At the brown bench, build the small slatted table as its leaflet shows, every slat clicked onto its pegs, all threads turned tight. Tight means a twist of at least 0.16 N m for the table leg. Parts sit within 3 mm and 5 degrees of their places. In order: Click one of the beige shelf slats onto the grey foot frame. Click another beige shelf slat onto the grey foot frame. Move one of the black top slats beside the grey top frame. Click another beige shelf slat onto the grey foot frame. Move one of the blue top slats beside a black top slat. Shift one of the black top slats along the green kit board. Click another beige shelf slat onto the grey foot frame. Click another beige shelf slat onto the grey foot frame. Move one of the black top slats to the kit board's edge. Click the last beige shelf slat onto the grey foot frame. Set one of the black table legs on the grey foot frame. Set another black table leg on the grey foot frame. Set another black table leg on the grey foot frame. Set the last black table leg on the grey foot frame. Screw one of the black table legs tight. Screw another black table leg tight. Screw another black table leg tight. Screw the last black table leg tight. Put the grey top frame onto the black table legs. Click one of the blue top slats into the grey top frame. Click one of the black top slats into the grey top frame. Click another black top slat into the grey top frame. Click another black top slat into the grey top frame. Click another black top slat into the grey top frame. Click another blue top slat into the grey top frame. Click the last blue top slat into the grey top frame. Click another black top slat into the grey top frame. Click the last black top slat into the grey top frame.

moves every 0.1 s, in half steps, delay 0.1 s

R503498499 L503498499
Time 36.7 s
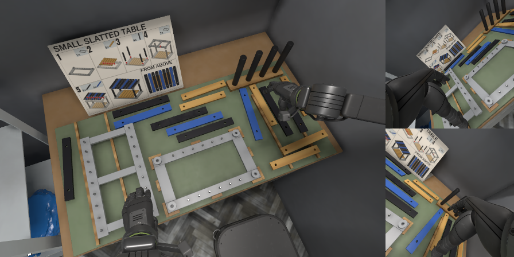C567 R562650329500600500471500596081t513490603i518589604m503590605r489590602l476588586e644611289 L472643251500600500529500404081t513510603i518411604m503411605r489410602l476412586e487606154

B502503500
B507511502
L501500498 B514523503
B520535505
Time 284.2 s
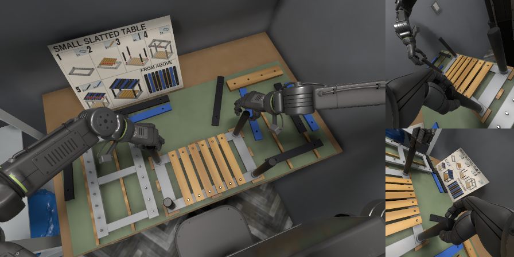C567 R542661325500600500419500559029t513519604i520560605m505559605r492533556l482533550e630589299 L467661298500600500400500497018t515478604i520447605m505448605r492466553l483467548e414588238

L504498495500552500500t498473489m500511495r500500498l500500498
L502498494500536500500t496472488i498515494r500500498l500500498
Lt494472488r500500498
Lt492472488r500500498l500500498
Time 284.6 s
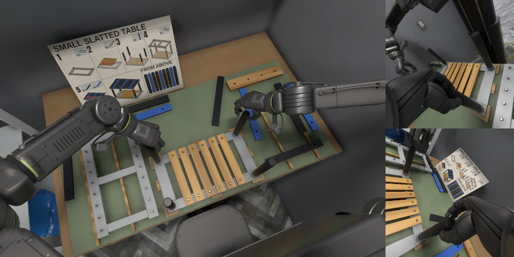C567 R542661325500600500419500559029t513519604i520560605m505559605r492533556l482533550e630588299 L467661298500600500403500523016t520477604i520446605m504450604r492466550l483467545e416590243

hold
hold
L501496492499498502500t493480493i498511496m500507497l500499500
L502496490499494502500t497494499i499503499m500502499l500500501
L502494490500490500500t500501500i500499500m500499500
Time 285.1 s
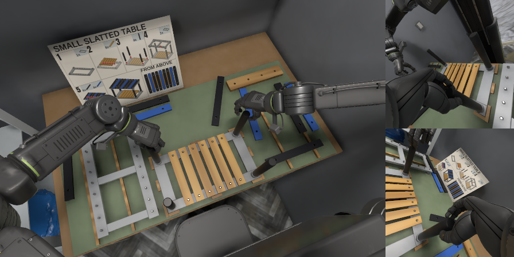C567 R542661325500600500419500559029t513519604i520560605m505559605r492533556l482533550e630588299 L467661298500600500403500523016t520477604i520446605m504450604r492467549l482467544e417590244

L501496492500484500500t501501500i500499500m500498500e496490492
L500496494500466500500t501501499i500497500
L501498498500446500500t501501499i500497500m500498499
L500498500500430500500t499503500i500496500m501494500r500500501l500500501
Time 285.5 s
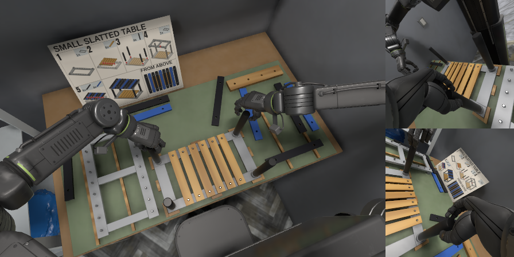C567 R542661325500600500419500559029t513519604i520560605m505559605r492533556l482533550e630589299 L468661297500600500401500515021t520480604i520445605m503447605r492466549l482467545e416589242

L498498499500428500500t496502500i500497500m501493500r500500503l500500502e484478462
L499498497501446498500t495501500m501495501l500500503
Lt495500500
Lr500500502l500500502
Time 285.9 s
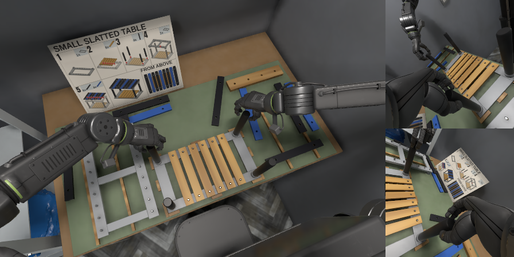C567 R542661325500600500419500559029t513519604i520560605m505559605r492533556l482533550e630589299 L467661297500600500403500477028t516482604i520441605m504441605r492467551l482467547e413586236

L503500499500498500500t498499500m501500500
Lr500500502l500500501
Ll500500501
Lr499500502l500500502
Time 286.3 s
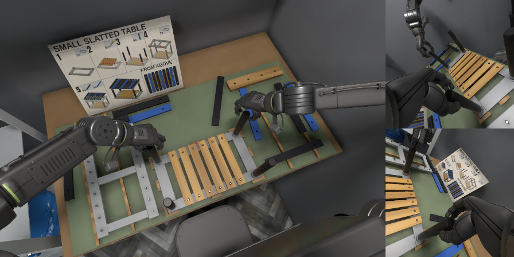C567 R542661325500600500419500559029t513519604i520560605m505559605r492533556l482533550e630589299 L468661298500600500404500472028t513481604i520441605m505440605r492467553l482467549e412585235

R501496496500496500500t500494500i500506500m500507500 L499496497500496500500t499506500i500493500m500494500
R499492497500488500500t500493500i500507500m500508500 L499490497500488500500t499507500i500492500m500492500
R499492497498468499500e503498499 L499490497499468502500m500494500e490500480
R499494496498440499500 L499492497499440502500e486496467
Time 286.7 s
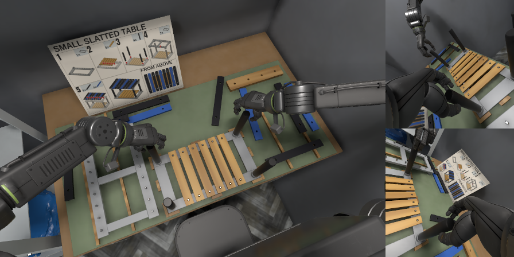C567 R542660325500600500417500556040t512513604i520566605m505566605r492533556l482533550e630589299 L467660298500600500405500469040t512486604i520434605m506434605r491467555l482467550e412585234

R501496496500416500500 L498498499499416502500e492480474
R499496497502406501500e488508509 L499498497500406500500e492478474
R498496499501404503500 L503498497501404498500e489506472
R499498497499402502500 L503496497501404498500e485544471
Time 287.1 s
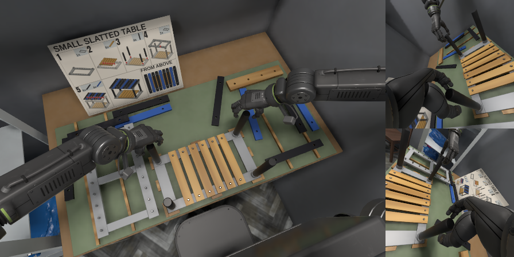C567 R542660325501600500401501514043t512512604i520567605m505567605r492533556l482533550e630587299 L467660297499600499428498431042t512488604i520433605m506433605r491467555l482467550e411582230

R499498496499390502500 L502498501502392501500
R498496495499376502500 L497496503504376501500
R498496493499364502500 L496496505506362502500e513544547
R499498496499358504500e404514554 L496496505506356500500e530520581
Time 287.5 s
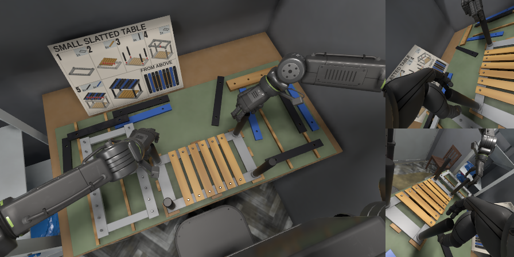C567 R542660324501600500412501453043t512512604i520567605m505567605r492533556l482533550e624593303 L467660297499600497482497402043t512488604i520433605m506433605r491467555l482467550e409590227

R501498496499358502500e388486555 L501496503504356499500e556480616
R501500496497358501500e372450549 L503498499502360501500e594400647
R501486496500388500500e383420534 L499486497501388504500e604364629
R503466497501432498500e417414517 L492466497502430507500e588362581
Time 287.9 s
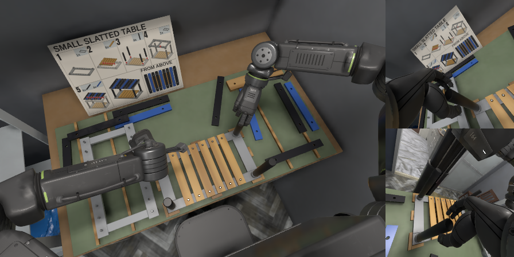C567 R542660324499600500473499404043t512512604i520567605m505567605r492533556l482533550e608592312 L468660298503600499558498418043t512488604i520433605m506433605r491467555l482467550e416589243

R505452498e457424501 L491450497e559394530
R504446495e479438494 L496446494e535414502
R501458496e487458495 L498458495e525436494
L499474497e516466497
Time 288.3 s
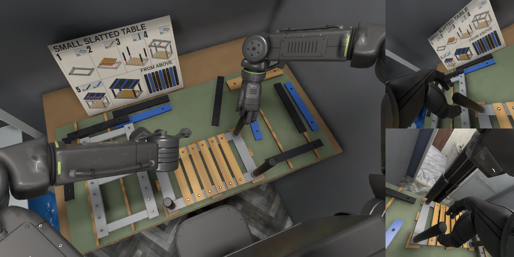C567 R542653324500600500493500400043t512512604i520567605m505567605r492533556l482533550e598579313 L467653298500600501574500433043t512488604i520433605m506433605r491467555l482467550e428569252

hold
R500498500
hold
R501498496
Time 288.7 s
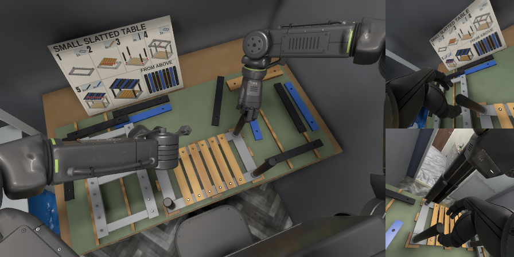C567 R542651324500600500493500400043t512512604i520567605m505567605r492533556l482533550e597576313 L466651298500600500574500433043t512488604i520433605m506433605r491467555l482467550e429564251

hold
hold
B496500500
B484500500
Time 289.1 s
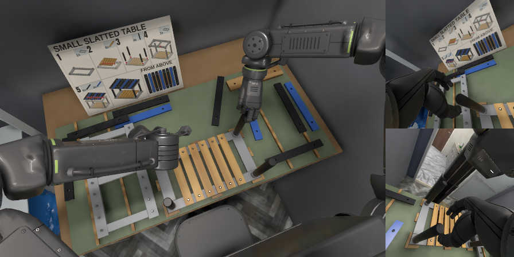C567 R542651324500600500492500400043t512512604i520567605m505567605r492533556l482533550e598575313 L467651298500600500574500433043t512488604i520433605m506433605r491467555l482467550e429564251

B468500500
B454500501
B445500501
B440500501
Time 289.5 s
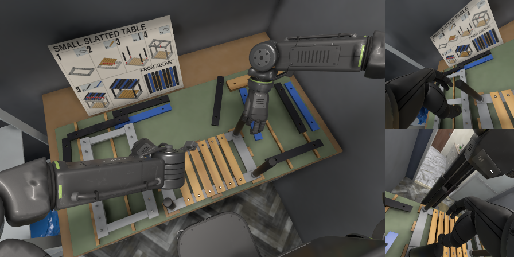C567 R547651312500600500493500400043t512512604i520567605m505567605r492533556l482533550e602575302 L471651285500600500574500433043t512488604i520433605m506433605r491467555l482467550e433564241

B440500500
B446500500
B458500500
B472500501
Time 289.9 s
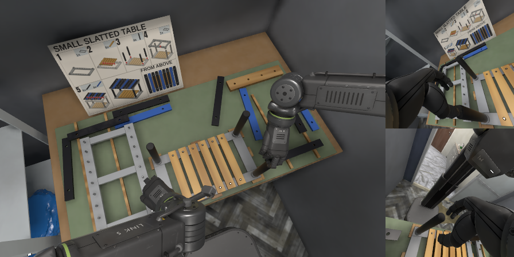C567 R555650288500600500493500400043t512512604i520567605m505567605r492533556l482533550e609576280 L479650261500600500574501433043t512488604i520433605m506433605r491467555l482467550e441564218

hold
hold
hold
hold
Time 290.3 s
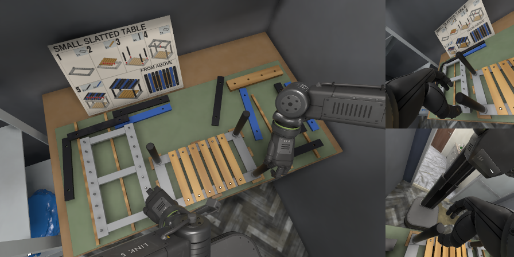C567 R556651284500600500493500400043t512512604i520567605m505567605r492533556l482533550e611576273 L480651258500600500574500433043t512488604i520433605m506433605r491467555l482467550e444564211

hold
hold
hold
hold
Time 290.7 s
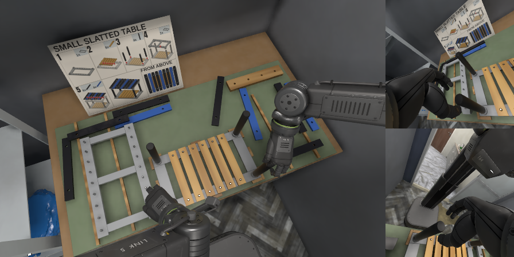C567 R556650284500600500493500400043t512512604i520567605m505567605r492533556l482533550e612575273 L481650258500600500574500433043t512488604i520433605m506433605r491467555l482467550e443564212

hold
hold
hold
hold
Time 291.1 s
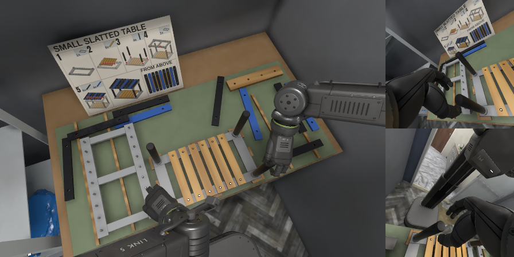C567 R556651285500600500493500400043t512512604i520567605m505567605r492533556l482533550e611576273 L480651258500600500574500433043t512488604i520433605m506433605r491467555l482467550e444564212

hold
R504508495500502500500t500503500i500497500m500497500 L503508497500502500500t500497500i500503500m500503500
R504520495500504500500t500506500i500495500m500495500 L505520498501504498500t500494500i500505500m500505500
R503534497500506500500 L504534500501506498500i500505500m500505500
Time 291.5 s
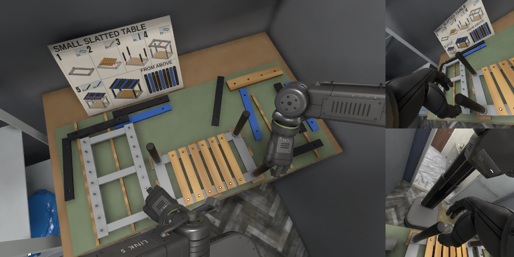C567 R556651284500600500492500400040t513513604i520565605m505566605r492533556l482533550e612576273 L481651258500600500574500433040t512487604i520434605m505435605r491467555l482467550e444564212

R503542497500506500500t500504500i500495500m500495500 L504542500500506500500t500496500i500505500m500505500
R501542496500506500500t500503500i500496500m500495500 L503542497500506500500t500497500i500505500m500505500
R501536496502506501500t500503500i500496500m500495500 L501538496500506500500t500497500i500505500m500505500
R501526498502506501500t500503500i500496500m500495500 L501528496500506500500t500497500i500505500m500505500
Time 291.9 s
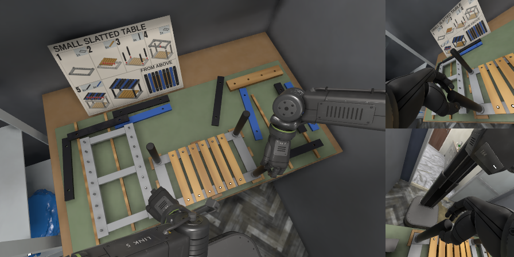C567 R557658284500600500489500401028t513518604i520559605m505559605r492533556l482533550e612579274 L481658258500600500572500430028t512481604i520441605m505441605r491467555l482467550e444569214

R501516498502506501500t500503500i500496500m500495500e495506502 L501518498500506500500t500496500i500505500m500505500
R501508498500506500500t500499500i500496500m500495500 L501508498500506500500t500496500i500505500m500505500
R499502497500512500500t500498500i500496500m500495500 L501502498502514501500t500501500i500505500m500500499e499496497
R499500497500548500500i500496500m501500500e545526493 L501502496500548500500t501496499i500502499m500502499l501500499e469504467
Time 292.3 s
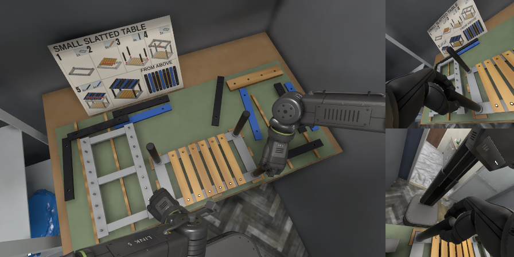C567 R557661284500600500485500401022t512519604i520554605m505554605r492533556l482533550e612581274 L481661258500600500569500428021t512479605i520446606m505446606r491467555l482467550e443571215

R499500497500588500500i500495500m500501500e589546479 L503502497501590498500t501487497i499504498m500506498r500499498l501500498e429532425
R501500498500620500500t500504500i499499500m500498500e617556464 L503500497501622498500t502480494i499508497m499509497r500500497e403560388
R500498500500632500500t501512498i499496498m499493498r500501498l500500499 L503498497503634499500t501480493i499509497m499510496l501500498e404576373
R500496500502634501500t502519495i498492497m499490496r500500497l500500498 L501498496502638501500i499509497m500511496r500500498l501500498e427564386
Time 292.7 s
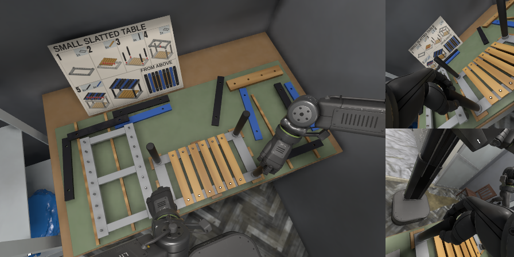C567 R556661284501600500441501419021t512519604i520552606m505553606r492533556l482533550e623586272 L482661258500600499527499404018t513477604i520447605m505446605r491466553l482467549e435574206

R499496502501630503500t503520494i498490496m499490495e586502451 L501498496502634501500t502481494i498509497r500500498l501500498e456538418
R500496500501614503500t503521494i498489497m500489495r500500498l501500498e572504456 L503498499503618499500r500500498l500500498
R502496501501596504500t502520494r500500498l501500498 L503498499503598497500r500500498l500500498e508460501
R502496501499580502500i498489496r500500498 L502498501503580497500e515458518
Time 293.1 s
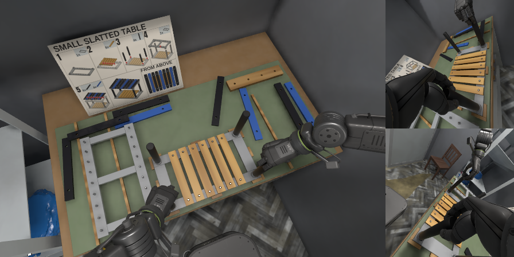C567 R556661285501600501403501477018t513521604i520552605m505552605r492534553l482533547e638587264 L482661257499600499455498411017t513477604i520448605m505445605r492467551l482467546e425582191

R503496499499576502500r500500498l500500498e521488484 L502498501503576499500r500499498l500499498e503506510
R501498496500582500500e523512483 L502498501502584501500e488564498
R501498496500592500500r500500498l500500498e530542481 L503498499500596500500
R503498499500606500500 L503498497501610498500t499480493r500499499l500499499
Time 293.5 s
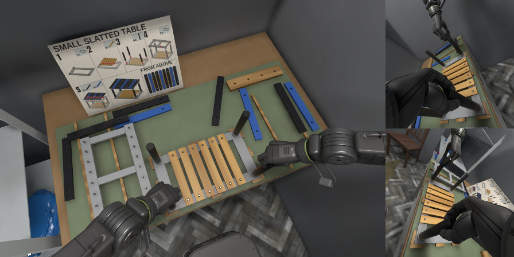C567 R556661284501600500402501522018t511522604i520551605m506552605r492533550l482533545e643586260 L482661258499600500420499439018t515477604i520448605m506447605r492466549l482466544e426580192

R504498501502622501500 L504498495501624498500
R504496501504632501500t505519494m499487494r500501498l500501499 L504498495501634496500
R504496501504638501500e442530543 L504498495499640497500t497480493m499509496r500499499e546528589
R502496501504636501500 L504496495499638497500e558506598
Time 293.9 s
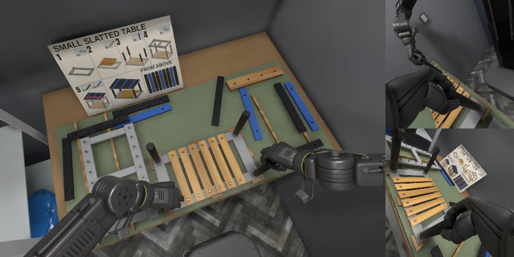C567 R556661285501600499437501578018t511522604i520552605m506553605r492534548l482534544e644594260 L482661258499600501400499504017t515477604i520448605m506447605r492465548l482465543e427591197

R501498498502628501500 L504496495500632500500
R501496496503612499500e352390567 L503496497500616500500e570458594
R505496498503576499500e378382547 L503496497499580502500t496480493
R507494498503542497500
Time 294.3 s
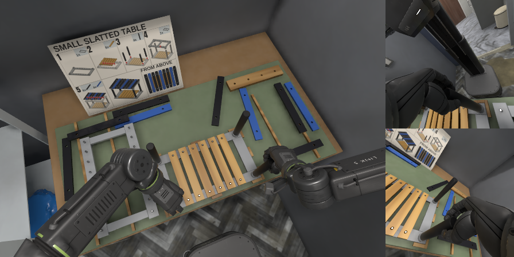C567 R556662285498600499502501600017t509522604i520551605m505554606r492534548l482534543e629591269 L482661257501600501427500569018t516478604i520448605m505448604r492464547l482465543e436591212

hold
Rt506519494r500501499l500501499
hold
Ri499490497m499487495 Lt496481494i499508498m500508497
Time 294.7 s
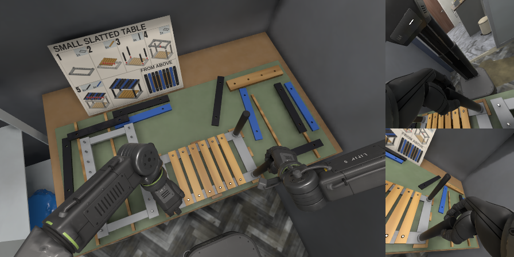C567 R557661285499600500514500599018t512522604i520551605m506553605r492535547l482535543e620581272 L481661257501600501435500576018t514478604i520448605m505447605r492464547l482465543e440587216

R503494499500498496500t502509498i499495499m500494498 L503496497499500502500t497491498i499504499m500504499
R504494500500496496500t499500500i499500500m500501500r500499501l500499501e494484500 L503494497499496502500t500501500i499500500m500500499
R504494500500494496500t499499500i499501500e492482499 L503494497499492502500i500499500m500499500
R504494500500492496500t499499499i500501499m500502499 L501494496500490500500t500501500i500498500m500498500
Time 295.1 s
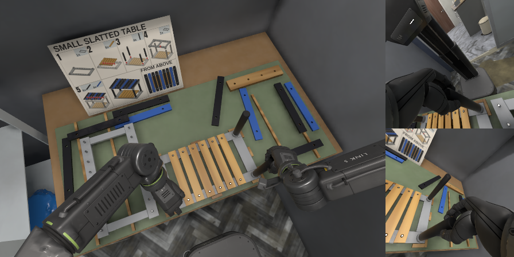C567 R557661285500600500512500599021t512520605i520553606m506554606r492534547l482535543e619580272 L482661257500600500434500575021t515480605i520447605m505447605r492464547l482465543e440587216

R503496499499464497500t499499499i500502499m500502499 L501496496500466500500t499501500i500498500m500498500
R501500498498424499500t499498500i500503500m500503500e574512474 L501498498500426500500i500498500m500498500e466496458
R501500496497386501500i500502500e620542452 L503500499499388502500e449502430
R501498496497368501500t500499500e633564438 L503498499500368500500m500499500
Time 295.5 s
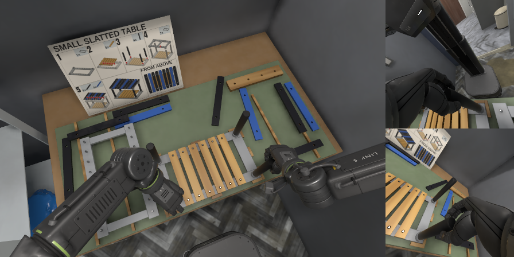C567 R557661285501600499487501599026t511518604i520556605m505556605r492534548l482534543e623578271 L482661257500600500418500557024t514481605i520445605m505444605r492464547l482465543e438587213

R503498497500362500500t501502500i500502500m500502500r500500503l501499502e617566436 L503498499500362500500i500498500m500498500r500500501l500500501
R503498497499362502500m500502500l501498503e583544447 L501498498501362498500t500499500e449494407
R501498498500370504500i500502500r500499503l500499504 L498498499501372498500r500500501e461492420
R499496502500388506500r500500502e512488490 L498498499501388498500r500500501l500500501
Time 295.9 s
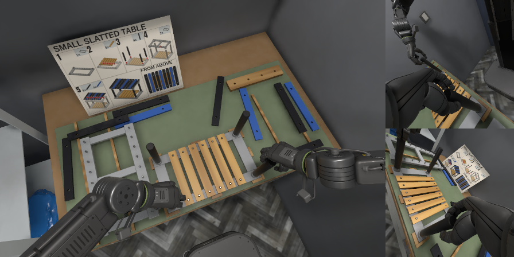C567 R557661284504600498421504562027t512519604i520558605m505558605r492534551l482533546e642587261 L482661258498600500402498483026t514481605i520443605m505443605r492464548l481465544e429585199

R497494503500404504500l500500501e497496503 L500496500501402498500r500500501l501501502e494456470
R499496504500414504500r500500501l500500501e493522508 L501496498501412498500t499500500m500499500r500500502l501501503e504450489
R500498500499416502500t501501500r500500502l501500501 L504498495501416498500i500499500r500503503l500500502e497480484
R501498496499416504500 L506498496501420498500r500502503l500501503e484528473
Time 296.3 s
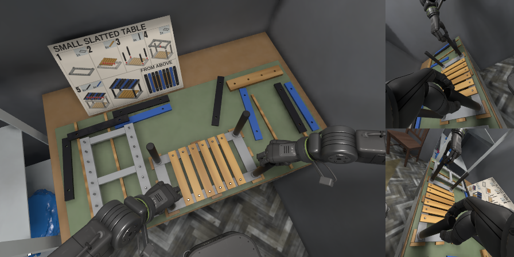C567 R557661285503600500401503511027t512519604i520558605m505559605r492533552l482533548e643587260 L481661258499600499427499432026t514481605i520442605m505442605r492465550l482466546e426580192

R500496494499416504500l500500501 L503498499503418499500r500501503
R498496493497404501500r499500502l500500501 L497498501502404501500r500500502l501501502
R498498495497386501500l500500501 L495496502504384501500t499499500r500500502l500500501
R499498496497370501500r500500501e412512553 L497496503504368499500l500500501
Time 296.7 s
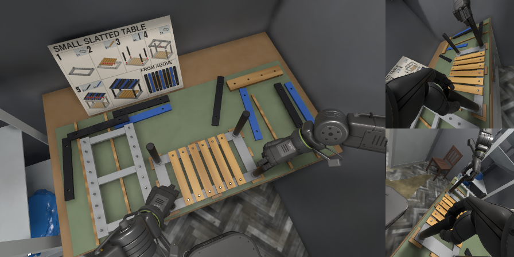C567 R557661285502600500408502461026t513520604i520559605m505559605r492533555l482533549e640592263 L482661257499600498467498406027t513481605i520442605m505441605r492467554l482467549e424586188

R501500496497362501500e397502554 L499496504504360500500r500500501e532530580
R501500496497358501500e425496536 L499498502503358499500e557480617
R500500496497358501500e359434546 L503498499500360500500r500500501e599406649
R501498498498390499500e373416532 L499498497501390503500e600388628
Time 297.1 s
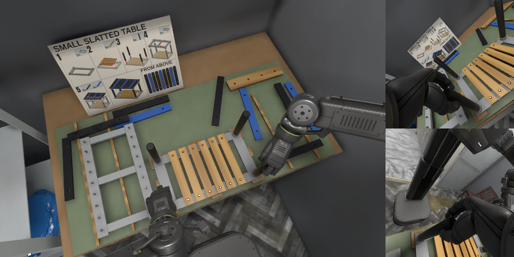C567 R557661284501600500462500408026t513520604i520559605m505559605r492534555l482533550e626594271 L482661258502600499543498410026t512480605i520442605m505441605r492467555l482467550e428592198

R504496501501434498500 L494494498502434507500
Rt499502500 Lm501500500
hold
hold
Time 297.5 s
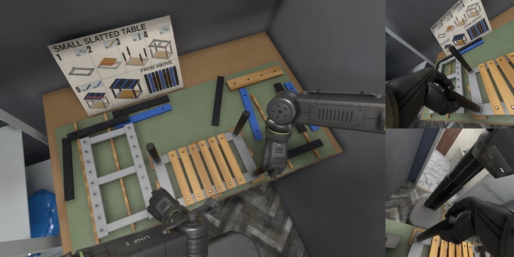C567 R557661284501600499500499400026t513520604i520559605m505559605r492534555l482533550e610583275 L481661258500600501574500433026t512480605i520442605m505441605r492467555l482467550e440578214

R501498498501500498500
R500500500t500501500i500497500m500496500 Lt500496500i500504500m500503500
R500502500500502500500t501500500i500496500m500495500 L496502499498502499500t500495500i500505500m500505500e506490502
R501502498502504501500t501500500i500496500m500495500 L495504496498504499500t500499500i500505500e504484500
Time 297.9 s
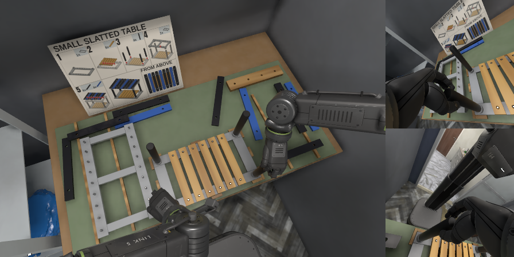C567 R557661284501600500500500400025t512520605i520557605m505557605r492534555l482533550e610583275 L481661258500600500574500433024t512479605i520444605m506443605r492467555l482467550e440577214

R501502498502506501500i500496500m500494500 L497504497498506499500i500505500m500505500e509480503
R501500498502508501500i500496500m500499500 L497502497i499500500m500505500e509484503
Rt499500500i500496500 L498500499500506500500i500499500m500505500
R499500497500520500500t500503500i500499500m500497499 L501500498500518500500t501491498i499504499m499502499
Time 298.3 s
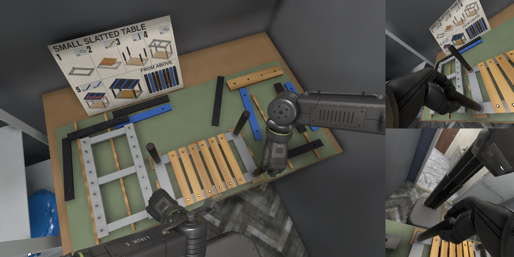C567 R557661284501600500497500400022t513519605i520553605m506554606r492534555l482533550e611583275 L481661258500600499572499431021t512480605i520446606m506448606r492467555l482467550e441575214

R499500497500556500500t500511498i499496499m499492498r500500499l500500499e538500490 L503500499500558500500t501483496i499508498m499504498r500500498l500500498e466502460
R499500497500598500500t501518495i499492497m499489496r500500497l500500498e578516480 L503500499500598500500t501485496l501500498e432528419
R498500499502626501500l501500498e612536467 L503500499501626498500t501484496i499508498m500505498r500500497e409554383
R498500499502638501500t501515496r500500498l501501498 L503498497501638498500t502482495i499509497m500506497l501499498e411570371
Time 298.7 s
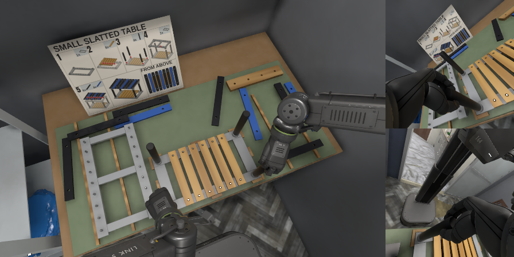C567 R557661284501600500463501407018t513522604i520552605m505553606r492534553l482533548e616583274 L481661258500600498544499410018t512478605i520447605m505448605r492467554l482467548e437575209

R499500502502642501500t502517495m500490496r500500498l501501498e612522450 L501500496501640498500t502481494i499510497m500508496r500500498e433562386
R499498502501636503500t502520494i498492497m500489495r500500498l500500498 L501500496503636499500t502479493i498512496m500509496r500500498l500500498e464528425
R501498503501620503500r500500498l500500498e574502455 L503500497503620497500m500510495r500500498l500500498
R501498503501602503500t501519494i498491497r500500498l500500498 L503498497503602497500t502481494r500500498e508462503
